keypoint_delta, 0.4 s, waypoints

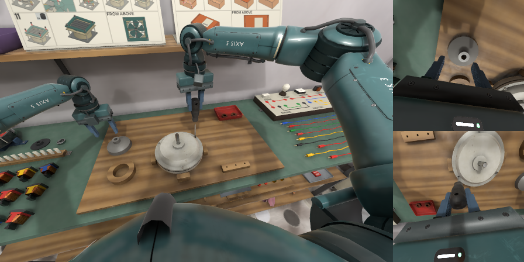R -6 276 414, 0 100 0, -94 0 -35, 31. L -388 397 399, 0 100 1, 95 0 30, 64. Base. Camera 517, 0 70 71, 100 0 0

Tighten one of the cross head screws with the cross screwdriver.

R499502500487500460513500541 L500500500
